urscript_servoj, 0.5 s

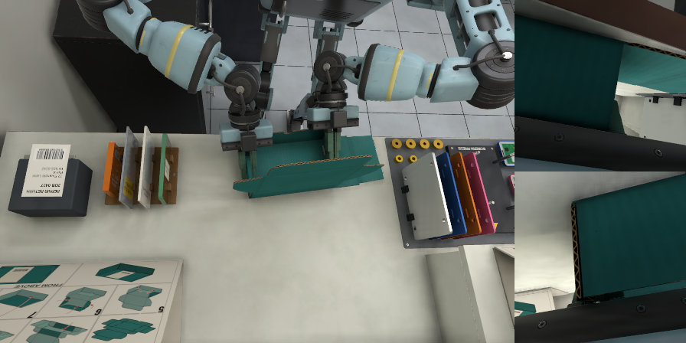R joints 125 46 -102 120 44 -62 74, 577 -152 28, 65 17 -74, -25 97 -1, 10. L joints 131 10 -113 120 38 -102 127, 517 49 39, 82 19 -53, -23 97 0, 3. Torso joints 308. Base. Camera 815 -179 724, -33 7 -94, -9 99 10
servoj([2.1759, 0.7959, -1.7885, 2.0897, 0.7670, -1.0887, 1.2863]) # right
rq_move(232) # right
servoj([2.2779, 0.1815, -1.9800, 2.0943, 0.6621, -1.7861, 2.2208]) # left
rq_move(249) # left
set_torso([0.308])
set_base([0.000, 0.000, 0.0000])

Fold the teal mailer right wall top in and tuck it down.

servoj([2.1421, 0.7963, -1.8034, 2.0765, 0.7257, -1.0614, 1.2875]) # right
rq_move(238) # right
servoj([2.2800, 0.1868, -1.9824, 2.0973, 0.6560, -1.7775, 2.2173]) # left
rq_move(254) # left
set_base([0.000, 0.000, -0.0002])
